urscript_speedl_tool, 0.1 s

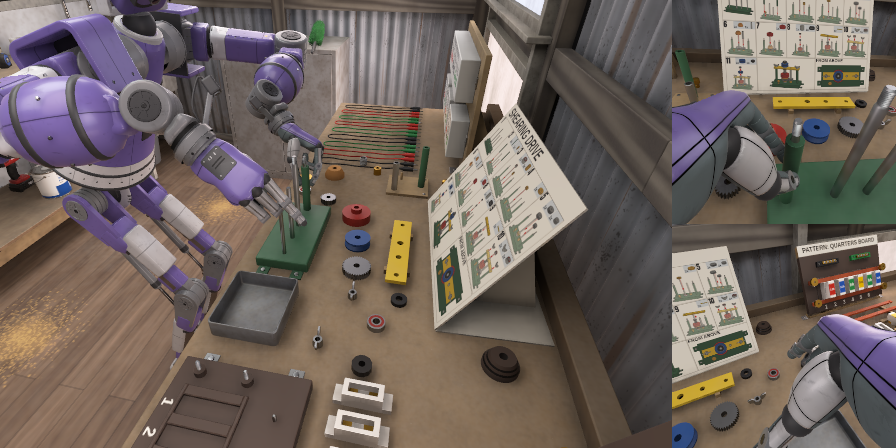R -89 326 518, 45 82 35, 61 0 -79, 72, tips 15 -12 123, 16 105 124, 6 44 78, -10 39 73. L -70 430 786, -1 80 -60, -100 2 4, 4, tips 15 -34 124, 15 -61 125, 7 -45 63, -10 -43 56. Base. Camera 529, 0 58 82, 100 0 0

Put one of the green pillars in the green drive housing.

speedl(in_tool([0.000, 0.000, 0.000, 0.00, 0.00, 0.00]), a=5) # right
rq_move(64) # right
set_thumb([0.000, 0.000, 0.000]) # right
set_index([0.000, 0.000, 0.000]) # right
set_middle([0.000, 0.000, 0.000]) # right
set_ring([0.000, 0.000, 0.000]) # right
speedl(in_tool([0.000, 0.000, 0.000, 0.00, 0.00, 0.00]), a=5) # left
rq_move(255) # left
set_thumb([0.000, 0.000, 0.000]) # left
set_index([0.000, 0.000, 0.000]) # left
set_middle([0.000, 0.000, 0.000]) # left
set_ring([0.000, 0.000, 0.000]) # left
set_base([0.000, 0.000, 0.00])
